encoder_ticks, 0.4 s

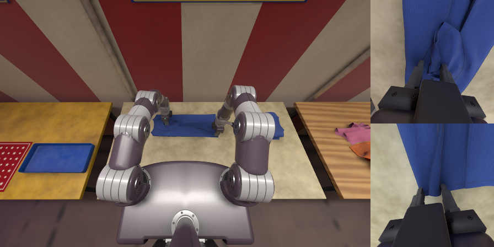R joints 5 61 33 73 0 12 -95, 450 -223 26, 0 0 -100, 100 -1 0, 42. L joints -6 76 20 52 0 32 -83, 539 137 28, -1 0 -100, -100 -1 1, 42. Torso joints 855. Base. Head 0 60. Camera 11 0 914, 50 0 -87, 0 -100 0
2105,2745,2426,2878,2052,2187,967,42,1978,2916,2273,2642,2047,2413,1099,42,855,0,0,2048,2049,2732

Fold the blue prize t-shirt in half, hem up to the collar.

2107,2702,2432,2910,2054,2190,963,50,1980,2873,2283,2673,2047,2415,1097,50,855,0,0,2048,2050,2732
